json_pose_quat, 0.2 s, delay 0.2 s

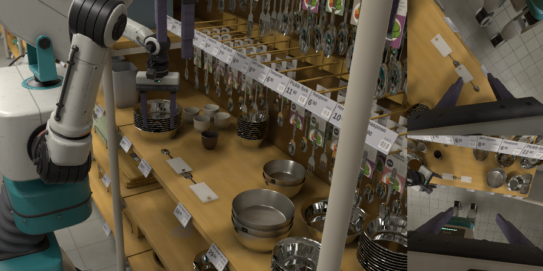R 346 -138 520, 0 0 -100, 0 -100 0, 128. L 427 160 175, -1 0 -100, -88 47 1, 74. Camera -100 -1120 829, 42 79 -45, 88 -47 2
{"right": {"position": [0.346, -0.138, 0.520], "rotation": [0.002, -1.000, 0.001, -0.001], "gripper": 0.128}, "left": {"position": [0.427, 0.160, 0.175], "rotation": [0.002, 0.517, -0.856, -0.002], "gripper": 0.074}}

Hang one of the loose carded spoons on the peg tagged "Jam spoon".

{"right": {"rotation": [0.002, -1.000, 0.001, 0.000]}, "left": {"position": [0.468, 0.168, 0.091], "rotation": [0.002, 0.635, -0.772, -0.002]}}
